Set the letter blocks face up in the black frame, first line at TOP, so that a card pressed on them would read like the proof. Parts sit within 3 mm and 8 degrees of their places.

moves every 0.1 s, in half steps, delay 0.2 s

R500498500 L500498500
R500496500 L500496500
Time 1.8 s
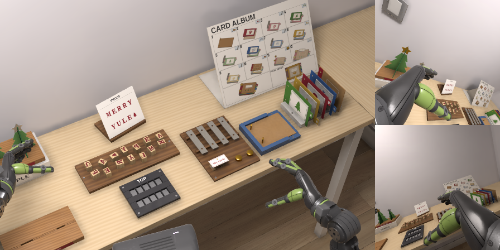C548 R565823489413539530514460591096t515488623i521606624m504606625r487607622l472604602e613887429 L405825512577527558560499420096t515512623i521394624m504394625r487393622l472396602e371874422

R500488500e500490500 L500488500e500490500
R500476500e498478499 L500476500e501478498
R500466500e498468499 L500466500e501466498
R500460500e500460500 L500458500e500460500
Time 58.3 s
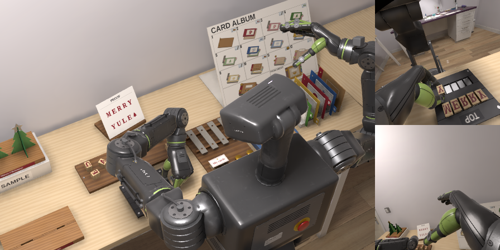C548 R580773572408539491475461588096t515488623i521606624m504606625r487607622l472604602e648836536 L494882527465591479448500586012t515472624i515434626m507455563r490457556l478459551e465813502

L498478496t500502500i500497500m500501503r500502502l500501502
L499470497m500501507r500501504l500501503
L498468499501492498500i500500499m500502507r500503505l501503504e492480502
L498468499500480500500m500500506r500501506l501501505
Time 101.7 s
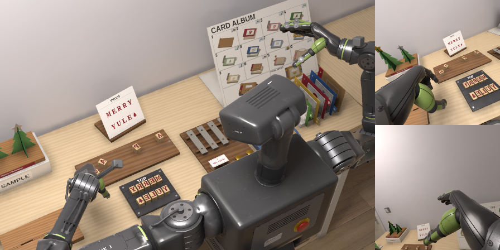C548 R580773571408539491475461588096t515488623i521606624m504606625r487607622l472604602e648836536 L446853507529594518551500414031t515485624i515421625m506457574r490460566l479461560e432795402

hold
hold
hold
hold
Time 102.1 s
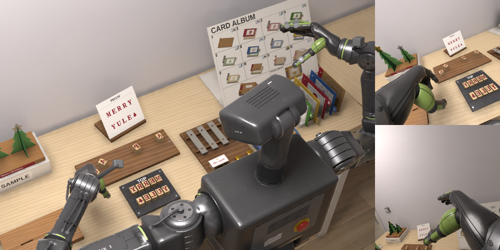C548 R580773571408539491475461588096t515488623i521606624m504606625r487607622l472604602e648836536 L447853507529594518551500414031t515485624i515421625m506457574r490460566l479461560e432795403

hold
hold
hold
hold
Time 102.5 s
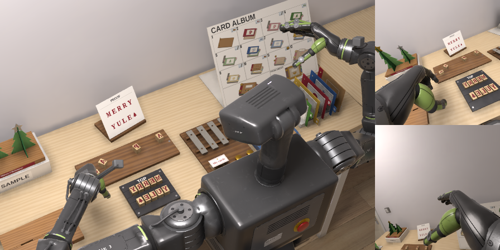C548 R580773571408539491475461588096t515488623i521606624m504606625r487607622l472604602e648836536 L447853507529594518551500414031t515485624i515421625m506457574r490460566l479461560e432795403

done
